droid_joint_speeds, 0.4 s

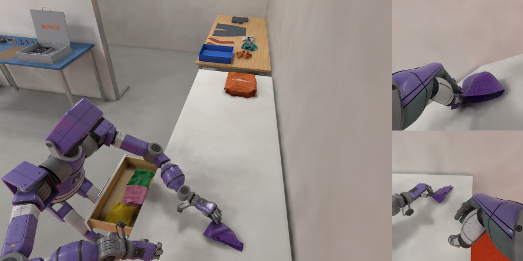R joints 116 57 -88 100 -92 44 -130, 580 -134 953, -11 55 -83, 99 9 -8, 38, tips 15 20 124, 21 73 125, 4 74 125, -13 74 122. L joints 90 23 -75 56 -25 -25 97, 789 130 832, 65 -7 -76, -75 8 -65, 0, tips 14 -42 125, 22 -50 126, 4 -52 126, -12 -47 122. Torso joints 374. Base. Camera 894 -457 1956, -28 70 -66, 92 38 2

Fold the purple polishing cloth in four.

[0.00, 0.00, 0.00, 0.00, 0.00, 0.00, 0.00, 0.60, 0.000, 0.000, 0.000, 0.000, 0.000, 0.000, 0.000, 0.000, 0.000, 0.000, 0.000, 0.000, 0.02, 0.01, -0.01, 0.03, 0.04, -0.01, -0.02, 1.00, 0.000, 0.000, 0.000, -0.001, 0.002, -0.002, 0.000, 0.000, 0.000, 0.000, 0.000, 0.000, 0.000, 0.000, 0.000, 0.000]
